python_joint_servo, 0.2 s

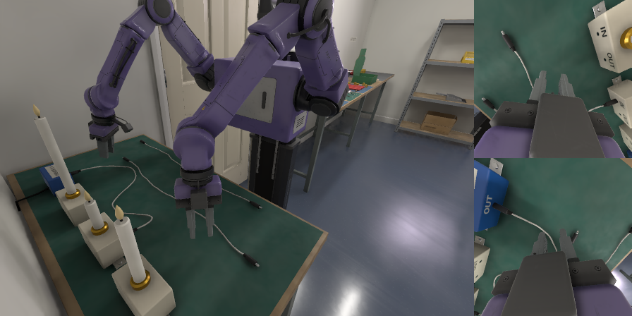R joints 146 9 -9 109 -17 -37 74, 488 -378 67, 8 -22 -97, -83 -56 6, 28. L joints 139 -4 17 99 -19 -45 98, 535 156 67, 15 16 -98, 74 -67 0, 28. Torso joints 686. Base. Camera 773 421 456, -70 -51 -49, -60 80 3
right.servo_j([2.552, 0.154, -0.155, 1.902, -0.294, -0.644, 1.299])
right.gripper.move(0.028)
left.servo_j([2.433, -0.076, 0.288, 1.724, -0.327, -0.791, 1.716])
left.gripper.move(0.028)
torso.move(0.686)
base.move(0.000, 0.000, 0.000)

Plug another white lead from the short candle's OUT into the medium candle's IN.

right.servo_j([2.577, 0.096, -0.189, 1.964, -0.212, -0.632, 1.437])
left.servo_j([2.477, -0.061, 0.215, 1.795, -0.285, -0.775, 1.824])
